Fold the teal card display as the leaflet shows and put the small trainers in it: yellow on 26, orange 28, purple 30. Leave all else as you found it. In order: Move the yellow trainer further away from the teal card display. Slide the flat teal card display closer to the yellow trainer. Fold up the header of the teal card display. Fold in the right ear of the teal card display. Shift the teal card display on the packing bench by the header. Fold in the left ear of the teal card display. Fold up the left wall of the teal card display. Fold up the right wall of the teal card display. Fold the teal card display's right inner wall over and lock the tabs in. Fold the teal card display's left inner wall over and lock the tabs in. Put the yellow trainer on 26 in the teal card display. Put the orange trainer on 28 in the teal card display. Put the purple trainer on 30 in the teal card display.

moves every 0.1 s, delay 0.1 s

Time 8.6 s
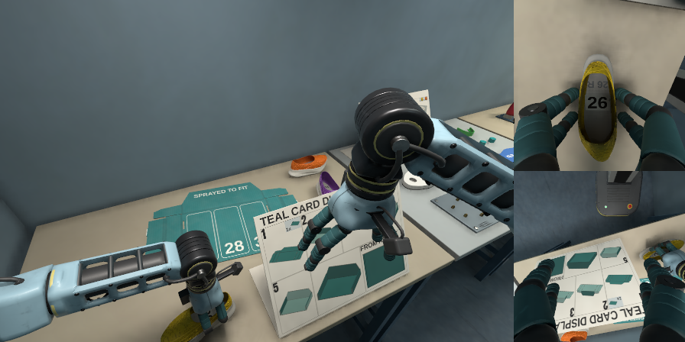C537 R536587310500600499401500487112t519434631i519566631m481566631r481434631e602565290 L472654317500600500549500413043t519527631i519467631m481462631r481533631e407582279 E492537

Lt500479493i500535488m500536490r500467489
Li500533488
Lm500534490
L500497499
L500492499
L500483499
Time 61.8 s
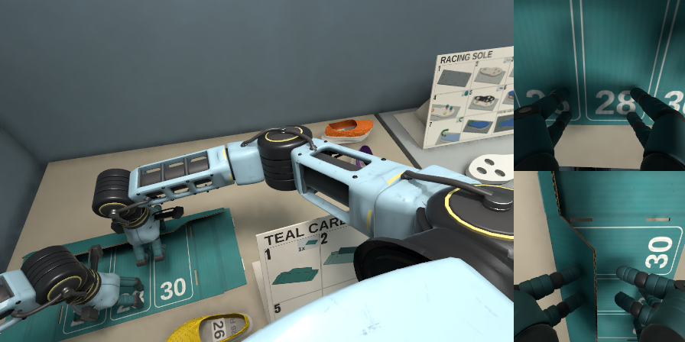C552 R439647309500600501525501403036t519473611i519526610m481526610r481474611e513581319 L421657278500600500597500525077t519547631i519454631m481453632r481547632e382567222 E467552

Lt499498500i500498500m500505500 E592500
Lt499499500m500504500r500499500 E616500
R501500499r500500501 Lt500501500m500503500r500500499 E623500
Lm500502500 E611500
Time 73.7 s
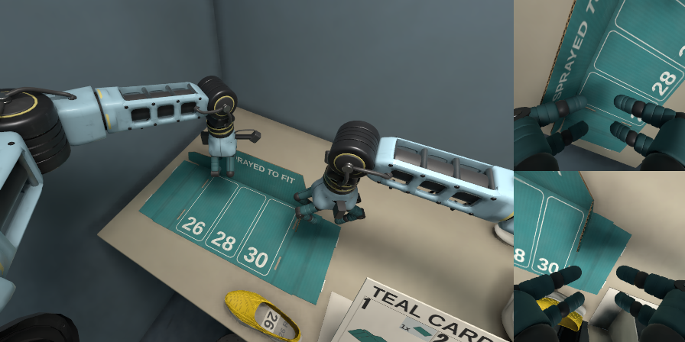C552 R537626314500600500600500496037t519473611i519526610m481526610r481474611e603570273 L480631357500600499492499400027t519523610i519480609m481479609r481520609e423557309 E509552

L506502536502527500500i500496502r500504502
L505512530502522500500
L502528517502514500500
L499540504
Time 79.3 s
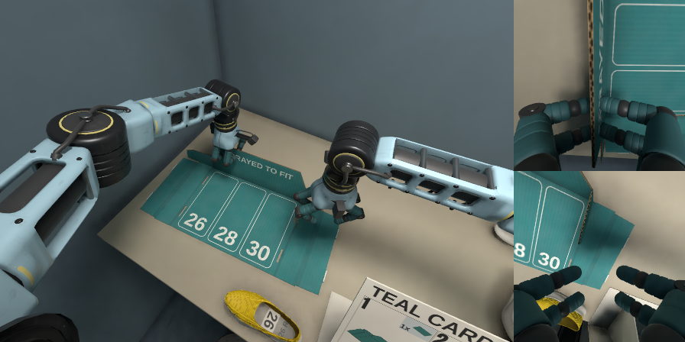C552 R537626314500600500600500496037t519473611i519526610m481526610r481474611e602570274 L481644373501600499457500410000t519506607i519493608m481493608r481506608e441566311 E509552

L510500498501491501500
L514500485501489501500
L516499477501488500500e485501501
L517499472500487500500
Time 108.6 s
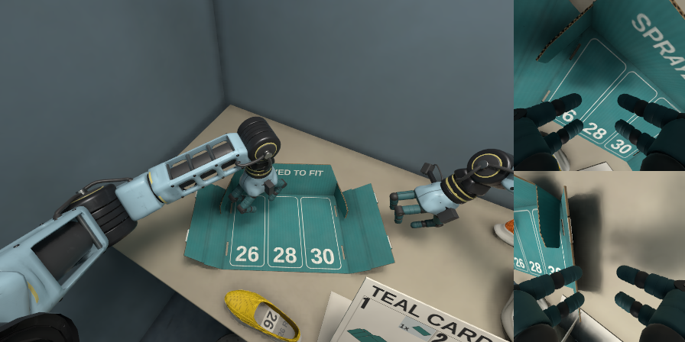C552 R589641319460592502591540496036t519474611i519526611m481526611r481474610e621556250 L501639334500600499577500563036t519527613i519474613m481474613r481526613e434594297 E509552

R500500499 L503482539501458500500t500496497i500507495m500508495r500493495
L502484538501461500500t500504501i500494501m500494501r500506501
L501487535501465500500m500495500
L500491532501470500500t500504501
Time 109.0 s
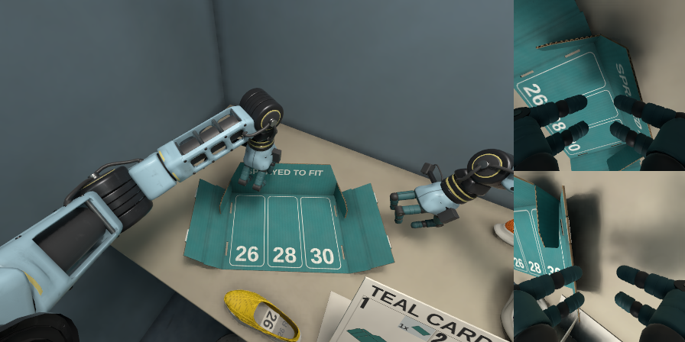C552 R588641319460592502591540496036t519474611i519526611m481526611r481474610e621556250 L502633348500600499538501593029t519524611i519478610m481478610r481522610e440589302 E509552

L501498528501474500500
L501506523501478500500
L500523513501486500500i500499500r500501500
L499537503
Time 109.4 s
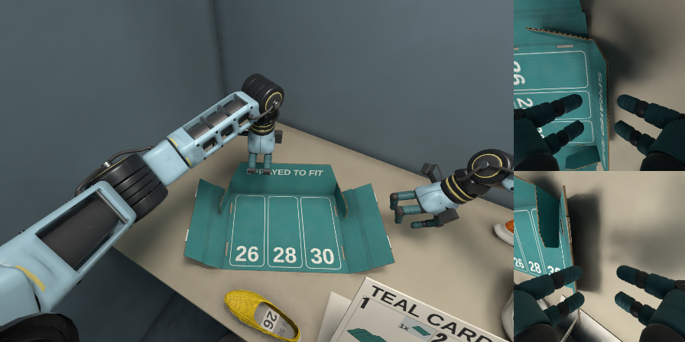C552 R588641319460592502591540496036t519474611i519526611m481526611r481474610e621556250 L503633357500600499507501600037t519527611i519474612m481474611r481526612e448584304 E509552

L498537497
L499527495
L499513496
L499506497
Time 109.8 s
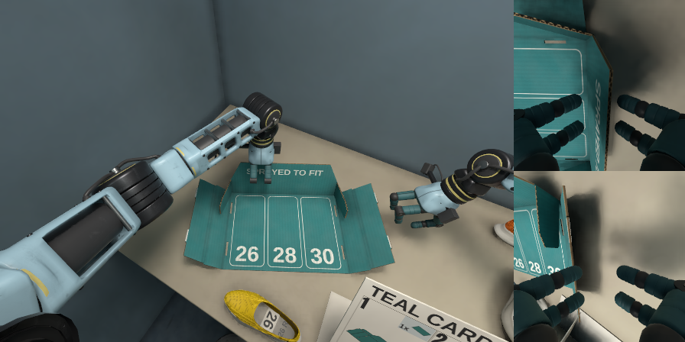C552 R588641319460592502591540496036t519474611i519526611m481526611r481474610e621556250 L503644357500600499504501600037t519527611i519473612m481473611r481527612e450586302 E509552

hold
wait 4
L498499499
hold
hold
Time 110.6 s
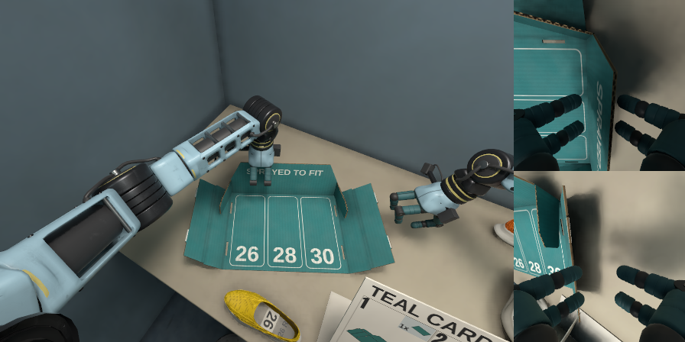C552 R588641319460592502591540496036t519474611i519526611m481526611r481474610e621556250 L503645357500600500505500600037t519527611i519473612m481473611r481527612e449587302 E509552

L498499499
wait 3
Lt500497498i500503498m500503498r500497498
hold
hold
Lt500497499i500503499m500503499r500497499
Lt500496499i500503499m500505499r500497499
Lt500495500i500504500m500505500r500495500
Lt500495500i500505500m500505500r500495500
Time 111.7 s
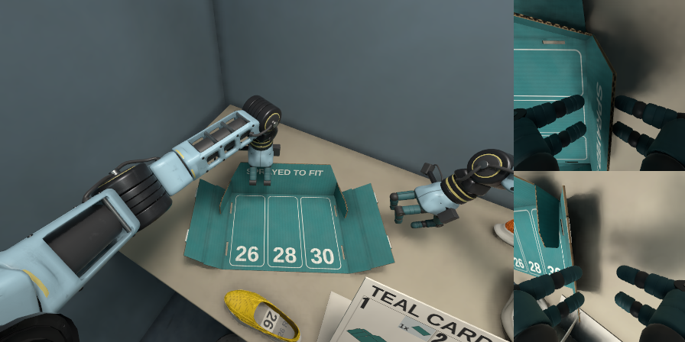C552 R588641319460592502591540496036t519474611i519526611m481526611r481474610e621556250 L503645357500600500505500600029t518522609i519477609m481478609r481523610e449587302 E509552

Lt500495500i500505500m500505500r500495500
Lt500495500i500505500m500505500r500495500
Lt500495500i500505500m500505500r500495500
Lt500495500i500505500m500505500r500495500
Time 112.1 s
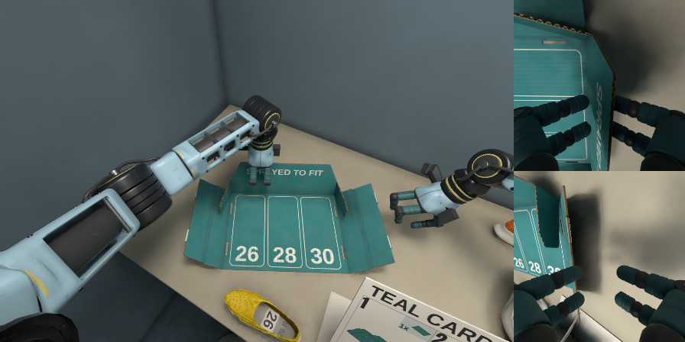C552 R588641319460592502591540496036t519474611i519526611m481526611r481474610e621556250 L503645357500600500505500600018t519516609i519482609m481483609r481518609e449587302 E509552

Lt500495500i500505500m500505500r500495500
Lt500495500i500505500m500505500r500495500
Lt500495500i500505500m500505500r500495500
Lt500495500i500505500m500505500r500495500
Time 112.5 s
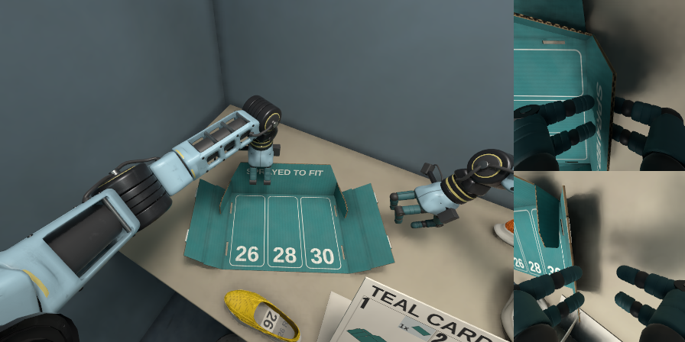C552 R588641319460592502591540496036t519474611i519526611m481526611r481474610e621556250 L503645357500600500505500600006t519510609i519488609m481489609r481512609e449587302 E509552

Lt500497500i500505500m500505500r500495500
L499500499t500501500i500501500m500499500r500495500
L498503499t500496496i500505495m500505495r500495495
L498505498t500492493i500511490m500511490r500490490
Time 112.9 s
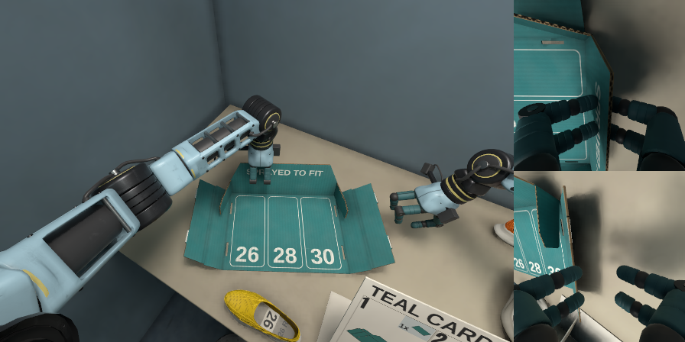C552 R588641319460592502591540496036t519474611i519526611m481526611r481474610e621556250 L503645357500600500505500600001t519508610i519491610m481491610r481508610e449587302 E509552

L498507497t500489491i500515487m500515487r500487487
L498506495t500491493i500513490m500514490
L498505492m500513491r500488490
L498505490
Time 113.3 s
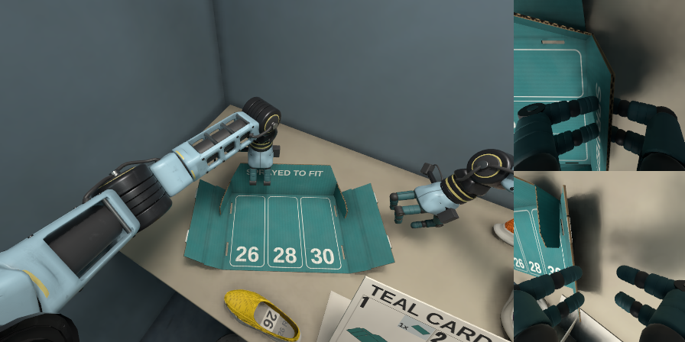C552 R588641320460592502591540496036t519474611i519526611m481526611r481474610e621556251 L503646357500600500505500600000t519506608i519493607m481493607r481507608e449587302 E509552

L498506489
L498506488
L498507488
L498507490
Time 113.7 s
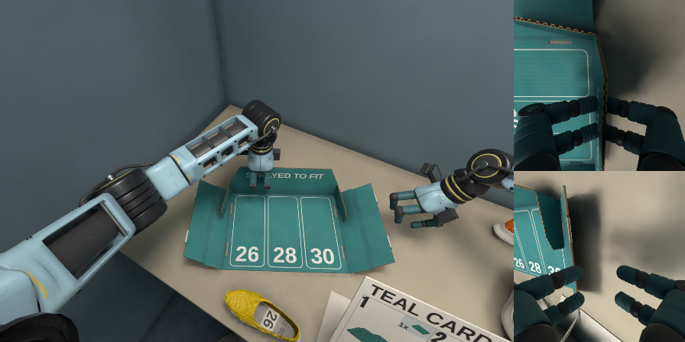C552 R588641320460592502591540496036t519474611i519526611m481526611r481474610e621556251 L503645354500600500505500600000t519506607i519493607m481493606r481506607e447589301 E509552

hold
L498508496
L498508497
hold
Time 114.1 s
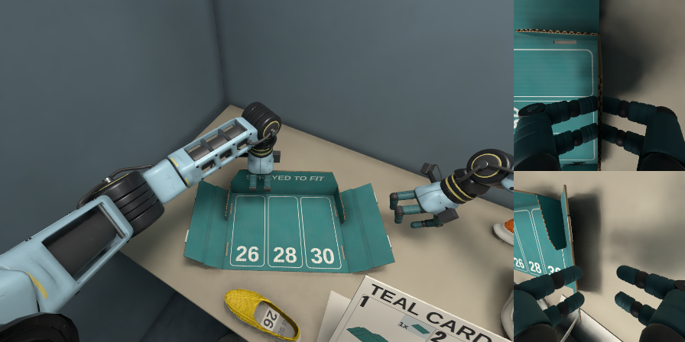C552 R589641320460592502591540496036t519474611i519526611m481526611r481474610e621556251 L503645352500600500505500600000t519506606i519493607m481493606r481506606e446590301 E509552

hold
hold
hold
R498521500500499506500 L498508497
R496539500500499512500
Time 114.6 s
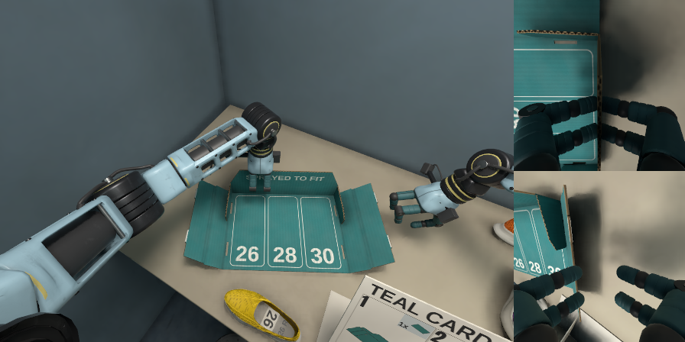C552 R589641320460592502591540496036t519474611i519526611m481526611r481474610e621556251 L503645352500600500505500600000t519506606i519493607m481493606r481506606e445590301 E509552

R489536500500499515500 L498508497
R483516501501500515500
R479498501501500513500e497506503
R477490500500500511500
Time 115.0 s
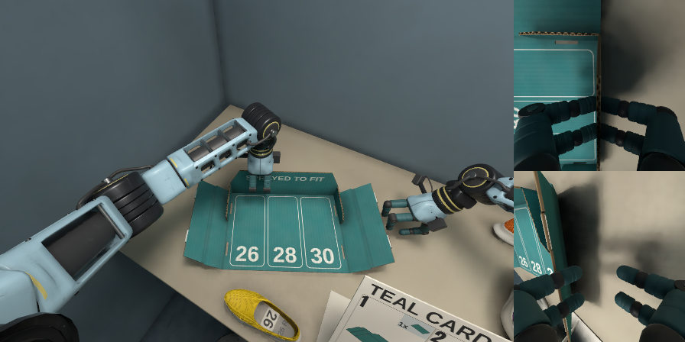C552 R585651320446584501584554497036t519474611i519526611m481526611r481474610e618564255 L503645352500600500505500600000t519506606i519493607m481493606r481506606e445590301 E509552

R474487500500500508500
R471488500500500506500
R468489501500500504500t500499500
R466490501
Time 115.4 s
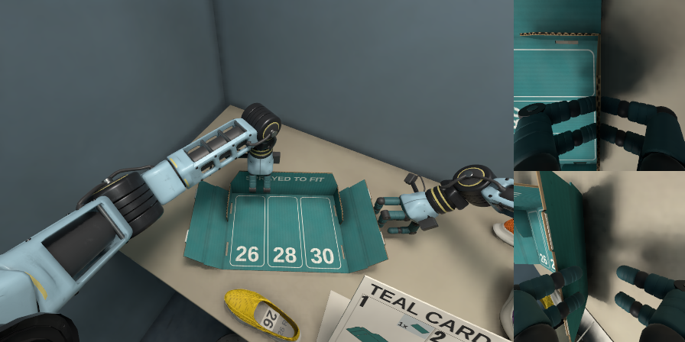C552 R577648320437578502578563497036t519474611i519526611m481526611r481474610e618564255 L503645352500600500505500600000t519506606i519493607m481493606r481506606e445591301 E509552

R464492501
R465494501
R469497501500500501500
R473500501500500502500t500499501
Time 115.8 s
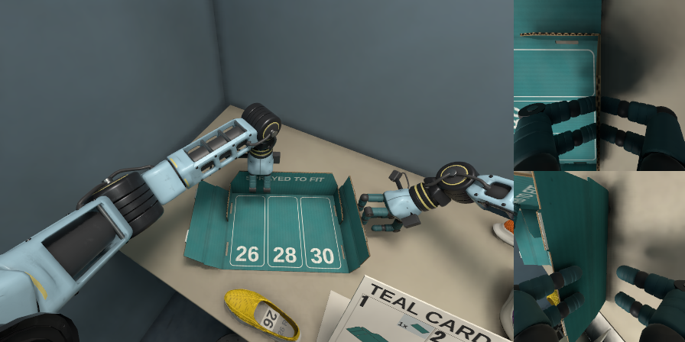C552 R565645321436577502577564497036t519474610i519526611m481526611r481474610e618563256 L503645352500600500505500600000t519506606i519493607m481493607r481506606e445591301 E509552

R477504501500500503500
R480508501
R482511501
R483514500r500499501
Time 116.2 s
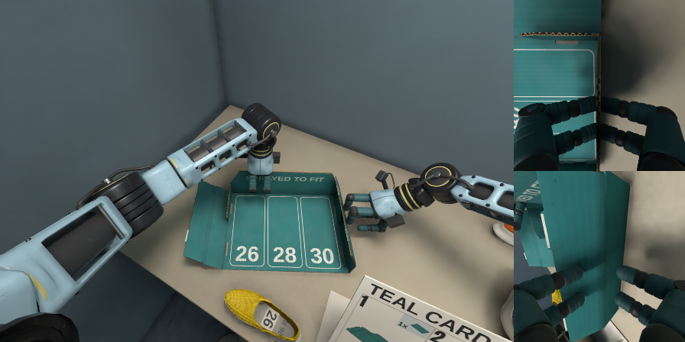C552 R558645321434575502575566497035t519475610i519526611m481526611r481474610e616565259 L503645352500600500505500600000t519506606i519493607m481493606r481506606e445591301 E509552

R488514500500500496500t500497502e493500512
R492513500500500492500e494496511
R495511500500500485500r500499501e493488515
R496509500499500480500
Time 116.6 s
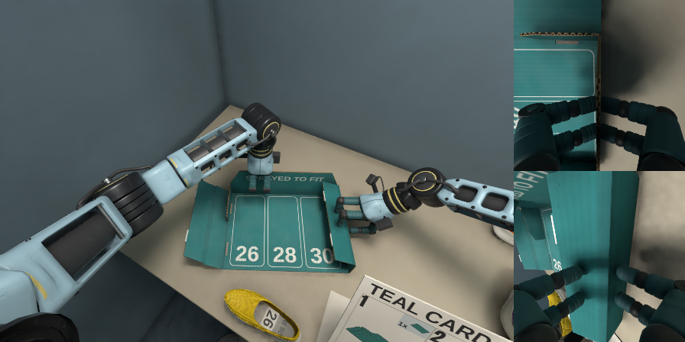C552 R554649321436577502577564497036t519474610i519526611m481526611r481474610e614565262 L503645352500600500505500600000t519506606i519493607m481493607r481506606e445591301 E509552

R497507500499499477500t500498501r500499501
R498507500499499476500
R499507500499500476500
R500507500499500475500e479486525
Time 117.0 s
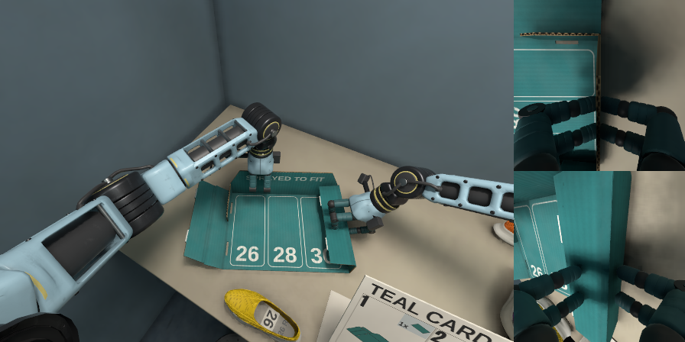C552 R553652321455589501589545497037t519473611i519526611m481526611r481473611e611559268 L503645352500600500505500600000t519506606i519493607m481493607r481506606e445590301 E509552

R500508500499500476500t500499500e480493521
R501509501500500477500e481501518
R501511501500500478500e480506517
R503513501500500479500t500499500e480510516 Le502504497
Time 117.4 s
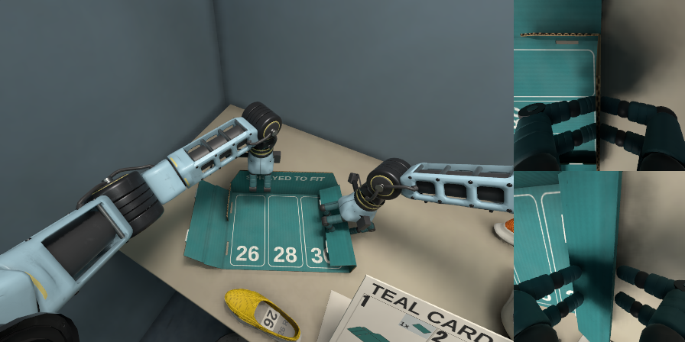C552 R554654321481598500598519496037t519473611i519526611m481526611r481473611e605555275 L503645352500600500505500600000t519506606i519493607m481493607r481506606e446590301 E509552

R505514500500500485500
R508513500
R509511500
R509509500
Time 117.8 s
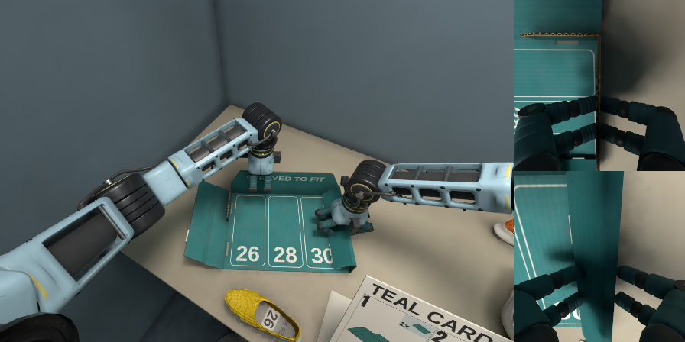C552 R556658321499600500600501496037t519473611i519526611m481526611r481474611e601558279 L503645352500600500505500600000t519506606i519493607m481493607r481506606e446591301 E509552

R507507500t500499500
hold
hold
hold
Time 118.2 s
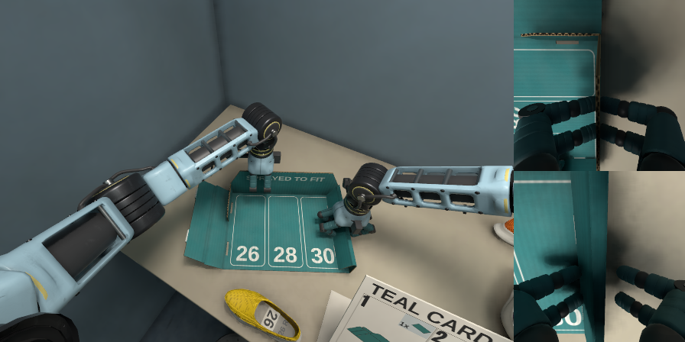C552 R557660321499600500600501496037t519473611i519526611m481526611r481473611e601559278 L503645352500600500505500600000t519506606i519493607m481493607r481506606e446591301 E509552

Ri500497498m500497498
Rt500499500
R503502500t500501500i500497499m500496499
Rt500500501i500496500m500495500
R504502500t500500501i500495500m500495500
Rt500501500i500495500m500495500
R504503500t500500499i500495500m500495500
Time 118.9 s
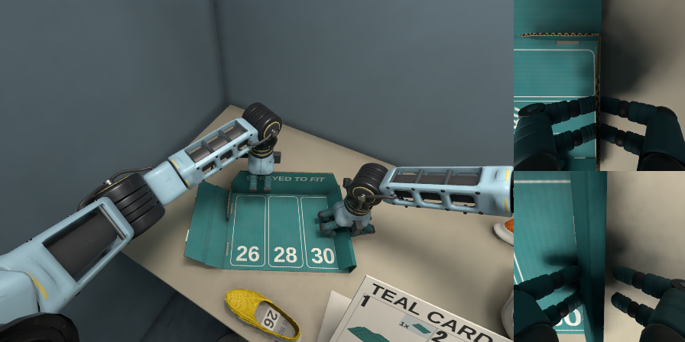C552 R558660321499600500600501496032t519473611i519522609m481521609r481473611e601559278 L503645352500600500505500600000t519506606i519493607m481493607r481506606e446591301 E509552

R504503500t500500499i500495500m500495500
R505503500i500495500m500495500
Ri500495500m500495500
Ri500495500m500495500
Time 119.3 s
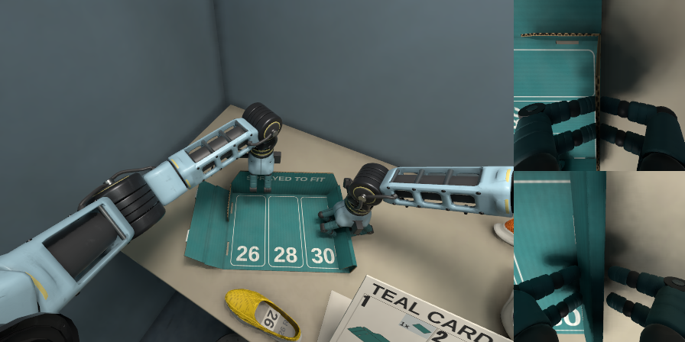C552 R558660321499600500600501497026t519473611i519516609m481515609r481473611e601559278 L503645352500600500505500600000t519506606i519493607m481493607r481506606e446591301 E509552

R506503500i500495500m500495500
Ri500495500m500495500
Ri500495500m500495500
R507504500t500501500i500499500m500499500r500501500
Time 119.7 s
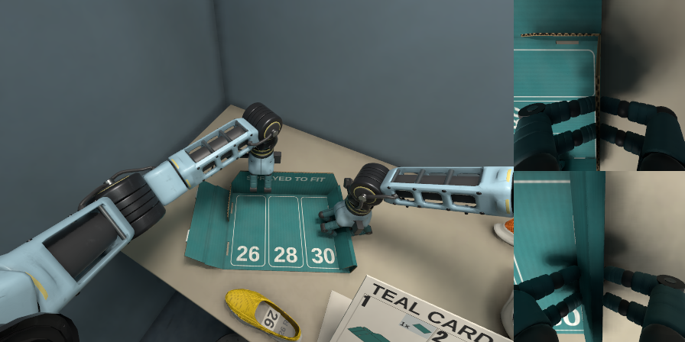C552 R558660321499600500600501497021t519473611i519510610m481510610r481473612e602559278 L503645352500600500505500600000t519506606i519493607m481493607r481506606e447591301 E509552

Rt500508496i500492493m500492493r500512494
R507504500t500515491i500485485m500485485r500521487
Rt500519488i500481480m500481480r500527481
R506503500i500483483m500482482r500525483
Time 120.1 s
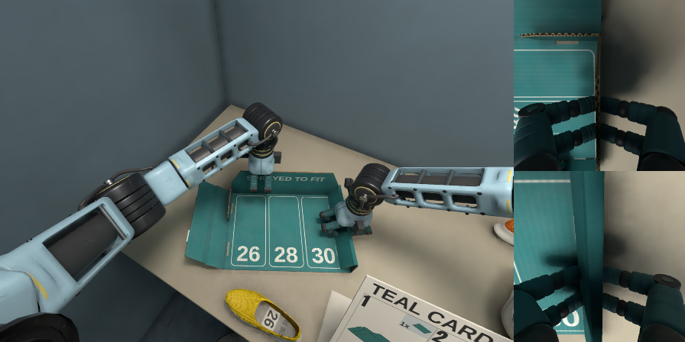C552 R559660321499600500600501497016t519475609i519507608m481507608r481475610e602559278 L503645352500600500505500600000t519506606i519493607m481493607r481506606e447591301 E509552

R506502499t500515491i500484484m500483484r500523485
R504499500t500509495i500488489m500487489r500516491
Ri500490492m500490492
R503498499
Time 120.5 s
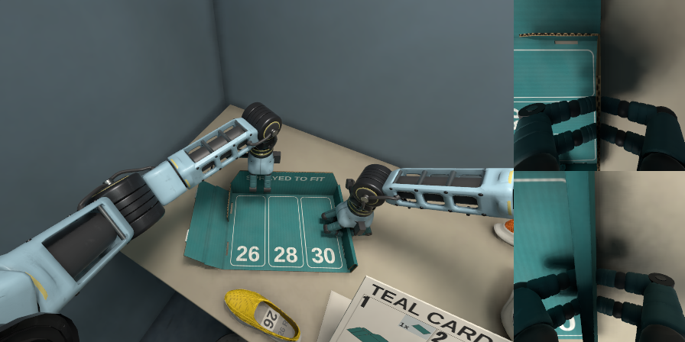C552 R560661321499600500600501496003t519482607i519502604m481502604r481483607e602559277 L503645352500600500505500600000t519506606i519493607m481493606r481506606e446591300 E509552

R504499499
R504500499
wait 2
R500500500t500504497i500495495m500495495r500508495
R496499500t500501500i500501500m500500499r500500499
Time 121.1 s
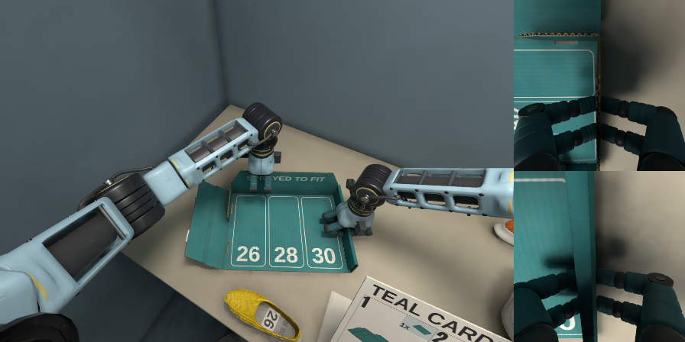C552 R560661321500600500600500496003t519482607i519502604m481501604r481482607e602559277 L503645351500600500505500600000t519506606i519493607m481493606r481506606e446591300 E509552

R494496500t500498500i500502500m500502500r500498500
R494493500t500496500i500504500m500504500r500496500
R495487501t500492504i500516501m500516501r500492504
R496482501t500491505i500524503m500524503r500491505
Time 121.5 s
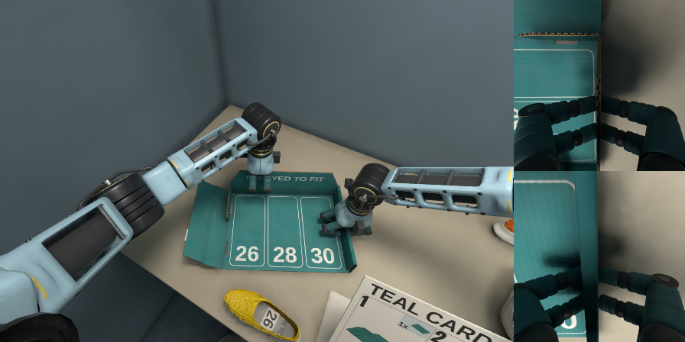C552 R558660321500600500600500496011t519479608i519506606m481506606r481479607e601559278 L503645352500600500505500600000t519506606i519493607m481493607r481506606e445591301 E509552

R499477500t500495503i500524504m500524504r500495503
R501476500t500499500i500512504m500512504
R504475500i500503502m500503502
R506477500i500501501
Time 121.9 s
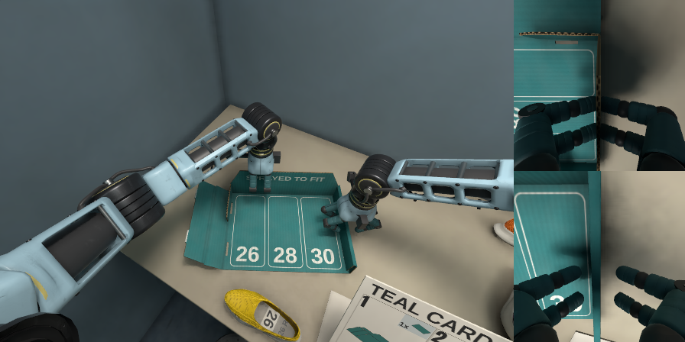C552 R558652321500600500600500496036t519473611i519526610m481526610r481473611e603555276 L503645352500600500505500600000t519506606i519493607m481493607r481506606e446591301 E509552

R509483500
R511489500
R510497500
R508502500
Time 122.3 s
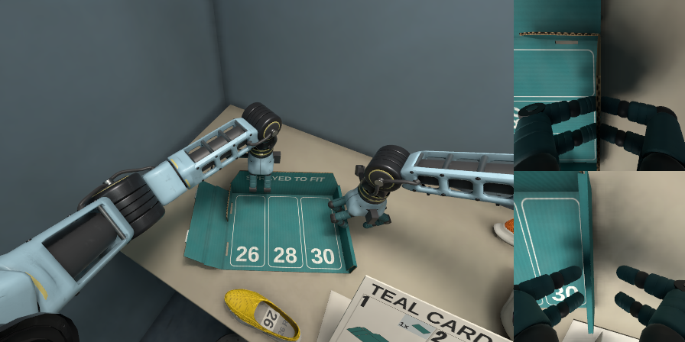C552 R562646321500600500600500496037t519474611i519526611m481526610r481473611e606552274 L503645352500600500505500600000t519506606i519493607m481493607r481506606e446591301 E509552

R504506500
R502508500
R500509500
R499509500
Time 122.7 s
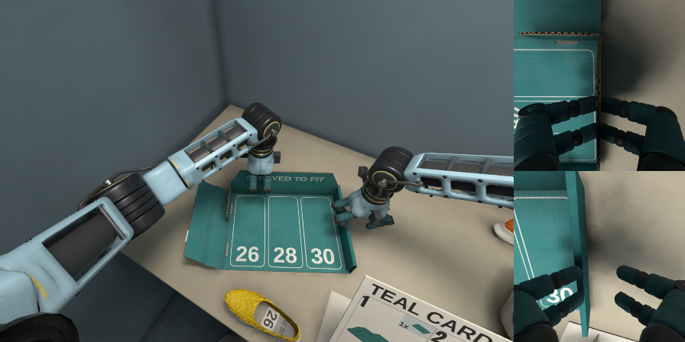C552 R564648321500600500600500496037t519474611i519526611m481526610r481473611e607552273 L503645352500600500505500600000t519506606i519493607m481493607r481506606e446591301 E509552

R499510500
R500511500
R501511500t500498502
R502512499r500497503
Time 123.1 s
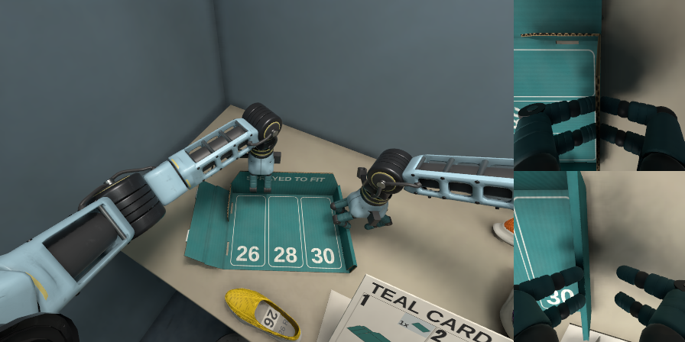C552 R563649322499600501600501496034t519476608i519526611m481526610r481476608e607553274 L503645352500600500505500600000t519506606i519493607m481493607r481506606e447591301 E509552

Rt500496504r500496504
hold
Rr500495505
Rt500495505
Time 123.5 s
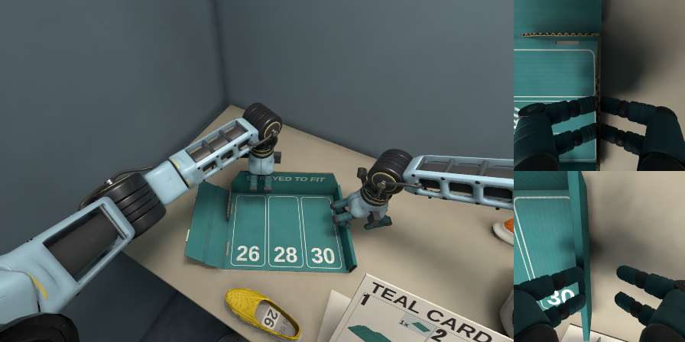C552 R563649322498600501600502496034t519476608i519526611m481526610r481476608e608554274 L503645352500600500505500600000t519506606i519493607m481493607r481506606e447591302 E509552

Rt500494505r500494506
Rt500494506r500493506
Rt500493506r500493507
hold
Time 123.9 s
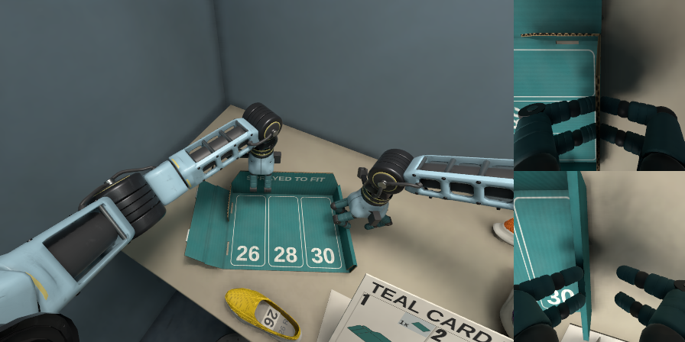C552 R564649322498600501600502496035t519475609i519526611m481526610r481475609e608554274 L503645352500600500505500600000t519506606i519493607m481493607r481506606e447591302 E509552

Rr500493506
Rr500493506
R501511500t500489508i500504504m500504504r500488509 L498507500t500494497i500509493m500510493r500491494
R501505500t500474518i500517518m500517518r500471521 L498505500t500498499i500503498m500503498r500497498
R500497499t500470522i500518519m500518520r500471523e497493504 L498503500t500501500i500499500m500499500r500501500
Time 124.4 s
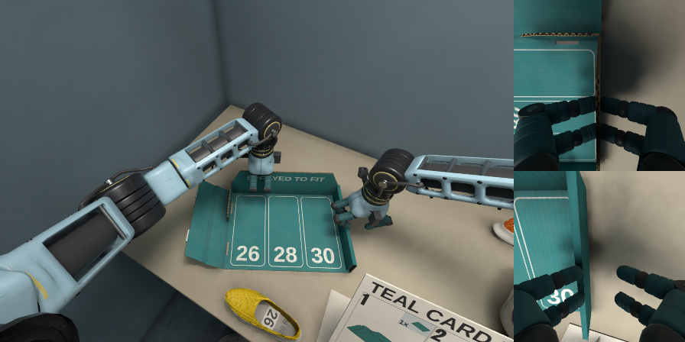C552 R564649322497600501600503496037t519474611i519527611m481527611r481474610e608553274 L503645352500600500505500600000t519506606i519493607m481493607r481506606e447591302 E509552

R499487499t500475519r500476520e498490502 L498501500t500503500i500497500m500497500r500503500
R497480499t500496505i500510507m500510507r500478513e499488501 L498498500t500505500i500495500m500495500r500505500
R483478498t500505500i500505503r500474506e494488505 L498496500t500515502i500483502m500483502r500518502e498500500
R467475497t500505498r500492499 L498492499t500520504i500481504m500479504r500519504
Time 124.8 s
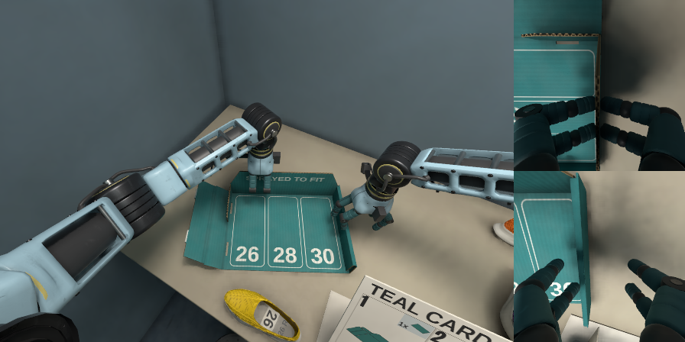C552 R564644321498600499600502496082t518447633i519545630m481545630r481458634e608551271 L502646351500600500505501600002t519509606i519490607m481490607r481509606e445591300 E509552

R450484494r500499497 L498485497t500514504i500486503m500486503r500514504
R438496495r500502497 L499476498i500494502m500494502
R433511496r500502498 L499470499
R436523497 L498468499500499500500
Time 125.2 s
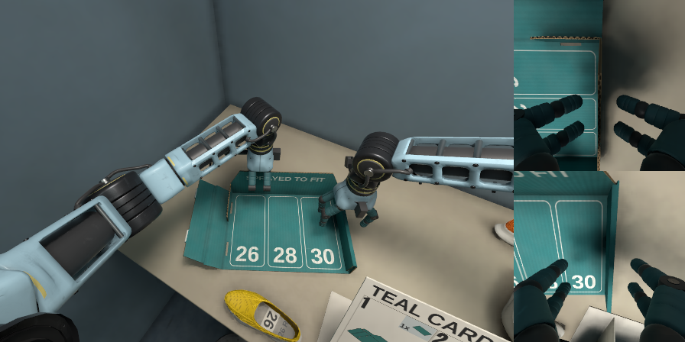C552 R549638320500600500600500496080t518452631i519548631m481548631r481451632e602547277 L502640351500600500505500600036t519526611i519474610m481474610r481526610e445590301 E509552

R450533497 L492471496500493498500
R465539497 L486475492500487497500e479496502
R481537497 L478483487499482495500e470502497
R493532498 L472489484498479495500e462503494
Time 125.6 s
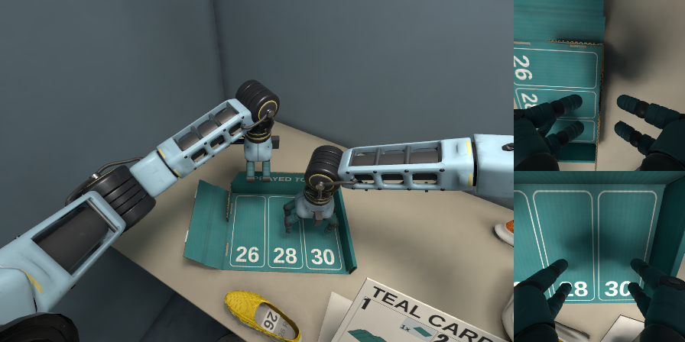C552 R531648319501600499600499496080t519452631i519548631m481548631r481452631e588554286 L501630350502600501498499600036t519526611i519474611m481474611r481526611e441588301 E509552

R499523499 L466495482497475493500e457505489
R501517499 L463499481496471492500
R501512499 L459502479495468491500
R500510499 L456504477494465491500
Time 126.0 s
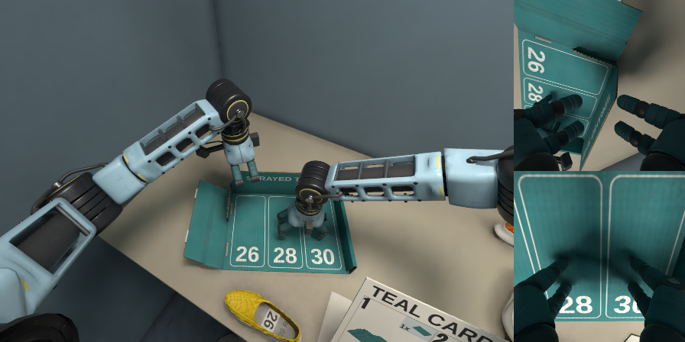C552 R529657319500600500600500496080t519452631i519548631m481548631r481452631e584560287 L490627345510600501470502595036t519526611i519474611m481474611r481526611e426590298 E509552

R501511499 L455506477492463491500
Rm500499500 L454509477491461490500
L455511478490462490500
L456512479489463490500
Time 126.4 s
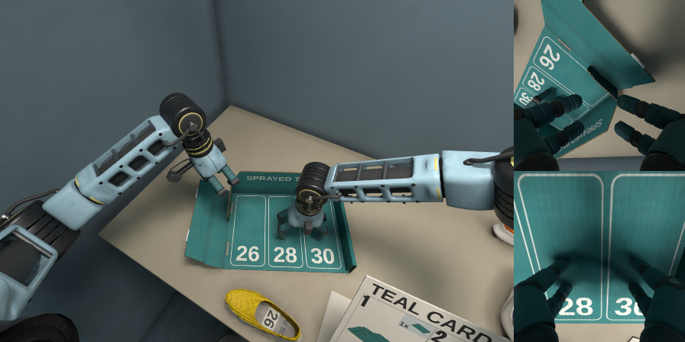C552 R529658320500600500600500496080t518453631i519549631m481549631r481453631e585561288 L475629338521598500434514573036t519526611i519474611m481474611r481526611e410595288 E509552

Ri500498500r500498500 L459513480488466491500
Rm500498501 L461514481489469492500
Rr500498501 L465515483489473493500
Rt500499501i500498501m500497501 L469517485490476494500
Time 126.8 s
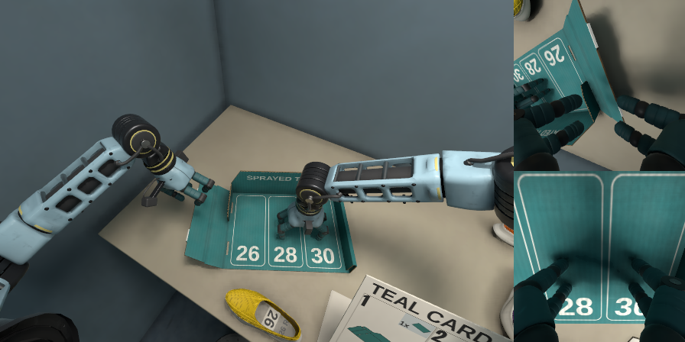C552 R529658320500600500600500496080t518453631i519549631m481549631r481453631e585561288 L461633331533595499412531537036t519526611i519474611m481474611r481526611e396595273 E509552

L475520488491479495500e486498471
L481521490492482496500
Rt500498500i500497501r500497500 L489516494495489497500
Rm500497501
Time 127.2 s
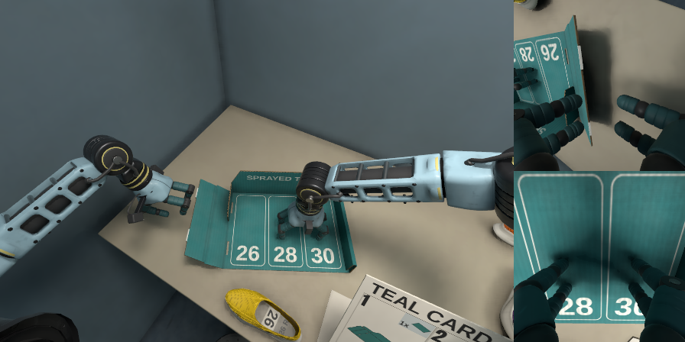C552 R529658320499600500600501496080t518452631i519549631m481549631r481453631e585561288 L451639326540592499409540509036t519526611i519474611m481474611r481526611e390593263 E509552

Rm500496501
hold
hold
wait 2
L502501502
